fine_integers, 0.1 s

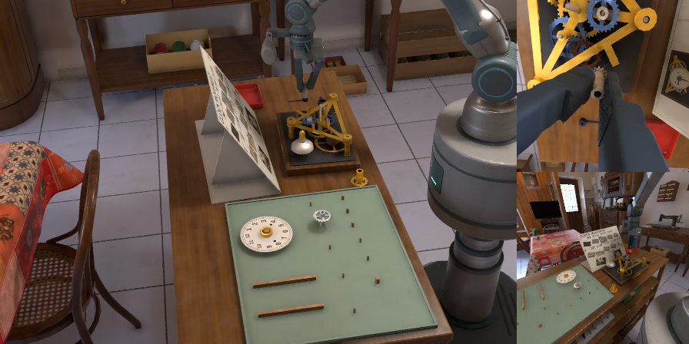R 532 -193 164, -1 1 -100, 100 -5 -1, 10. Base. Camera 555 1607 1242, 5 -79 -61, -100 -3 -5
53241,-19339,16355,-22630,-21605,9,1042,0,0,0

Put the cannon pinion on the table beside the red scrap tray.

55756,-23341,13406,-23812,-20462,5,0,-4,8,1
